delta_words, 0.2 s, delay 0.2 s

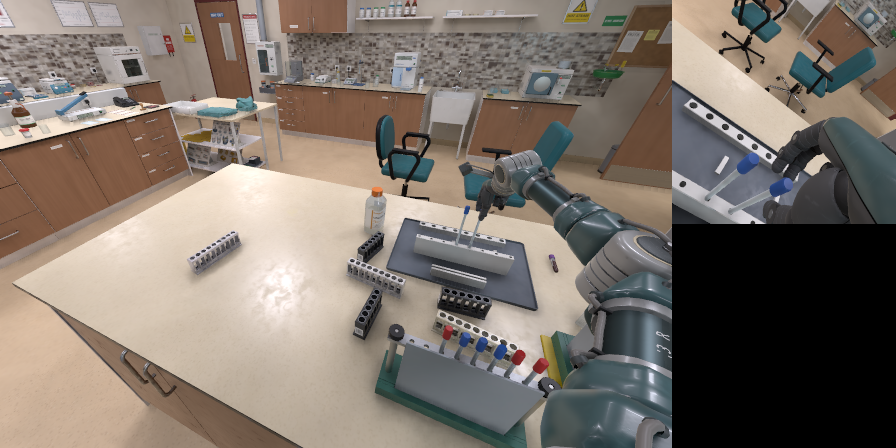R 431 440 671, 2 100 6, 39 -6 92, 26, tips 15 27 125, 24 68 125, 6 67 125, -10 40 66, -21 39 59. Base. Head -29 35. Camera 653, 0 58 81, 100 0 0

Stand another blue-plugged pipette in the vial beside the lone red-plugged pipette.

R right 0 close 14t501509499i498494499m499494498r500500500l500500500 B500500500 E501499
